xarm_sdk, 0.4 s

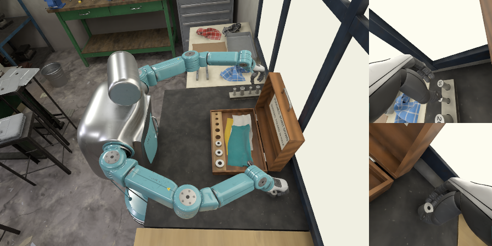R 723 -231 31, 1 0 -100, 100 4 1, 25, tips 15 25 125, 21 65 126, 4 66 125. L 729 397 135, 0 0 -100, -82 -57 0, 36, tips 15 -21 125, 21 -72 126, 4 -72 125. Base. Camera 460 -613 1005, -13 63 -77, 99 5 -12
right.set_servo_cartesian([722.9, -231.0, 31.5, 179.5, 0.0, 92.4])
right.set_gripper_position(218)
right.move_thumb(15.2, 25.5, 124.6)
right.move_index(21.0, 64.5, 126.0)
right.move_middle(4.3, 65.6, 125.3)
left.set_servo_cartesian([729.0, 397.3, 134.6, -179.9, 0.2, -55.5])
left.set_gripper_position(317)
left.move_thumb(15.0, -21.4, 124.5)
left.move_index(21.0, -72.0, 125.6)
left.move_middle(4.0, -72.4, 125.4)
base.move(0.0, 0.0, 0.0)

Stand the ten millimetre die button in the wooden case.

right.set_servo_cartesian([722.6, -231.2, 31.7, 179.6, 0.0, 92.4])
right.set_gripper_position(68)
right.move_thumb(15.2, 33.1, 122.8)
right.move_index(21.0, 57.1, 124.0)
right.move_middle(4.3, 63.3, 125.4)
left.set_servo_cartesian([728.9, 397.2, 134.7, -179.9, 0.2, -55.5])
left.set_gripper_position(315)
left.move_thumb(14.9, -21.1, 124.4)
left.move_index(21.1, -71.8, 125.6)
left.move_middle(4.0, -72.2, 125.4)
base.move(-0.1, -0.1, 0.0)
